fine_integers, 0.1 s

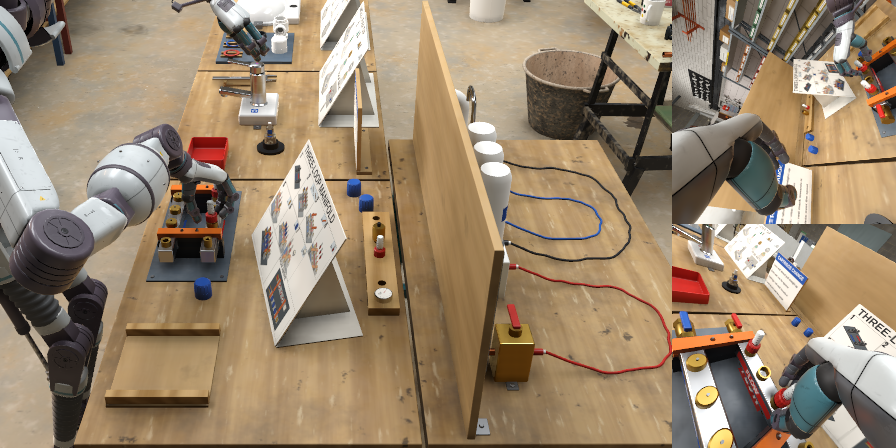R 457 -72 107, 0 -2 -100, 84 54 -1, 39, tips 22 29 153, 30 88 154, 6 88 154. L 546 366 340, 45 13 -89, -54 83 -15, 36, tips 21 -30 153, 30 -86 154, 6 -86 154. Base. Camera 731 -1712 1185, 2 83 -56, 100 -2 1
45747,-7173,10657,14971,27579,-260,3893,2176,2856,15341,2992,8772,15434,597,8807,15356,54565,36595,34032,-7999,25342,-123,3607,2133,-2957,15292,2978,-8593,15444,579,-8614,15436,0,0,0

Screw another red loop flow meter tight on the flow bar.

45787,-7192,10767,9764,29962,-27,3708,2106,2925,15344,2947,8695,15482,570,8665,15458,54648,36674,34054,-8003,25341,-130,3616,2120,-2969,15291,2999,-8649,15441,602,-8670,15432,7,11,-1
